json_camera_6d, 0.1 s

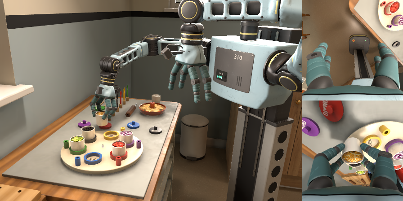R -213 63 1177, -17 98 10, 84 20 -50, 33, tips 19 -24 130, 19 25 131, -19 27 131, -19 -26 131. L 108 -28 777, -2 94 33, -46 -30 84, 112, tips 19 66 131, 19 -66 131, -19 -66 131, -19 66 131. Base. Camera 561, 2 -94 -33
{"right": {"position": [-0.213, 0.063, 1.177], "rotation": [0.514, 0.000, 0.857, 0.840, 0.200, -0.504], "gripper": 0.033, "thumb": [0.019, -0.024, 0.130], "index": [0.019, 0.025, 0.131], "middle": [-0.019, 0.027, 0.131], "ring": [-0.019, -0.026, 0.131]}, "left": {"position": [0.108, -0.028, 0.777], "rotation": [-0.886, 0.138, -0.442, -0.463, -0.298, 0.835], "gripper": 0.112, "thumb": [0.019, 0.066, 0.131], "index": [0.019, -0.066, 0.131], "middle": [-0.019, -0.066, 0.131], "ring": [-0.019, 0.066, 0.131]}, "base": [0.000, 0.000, 0.000]}

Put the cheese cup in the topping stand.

{"right": {"position": [-0.177, 0.079, 1.137], "rotation": [0.465, -0.011, 0.885, 0.872, 0.182, -0.455], "gripper": 0.018, "thumb": [0.019, -0.016, 0.128], "index": [0.019, 0.009, 0.126], "middle": [-0.019, 0.012, 0.127], "ring": [-0.019, -0.010, 0.126]}, "left": {"position": [0.108, -0.028, 0.776], "rotation": [-0.886, 0.138, -0.442, -0.463, -0.299, 0.834], "gripper": 0.112, "thumb": [0.019, 0.066, 0.131], "index": [0.019, -0.066, 0.131], "middle": [-0.019, -0.066, 0.131], "ring": [-0.019, 0.066, 0.131]}, "base": [0.000, 0.000, 0.000]}
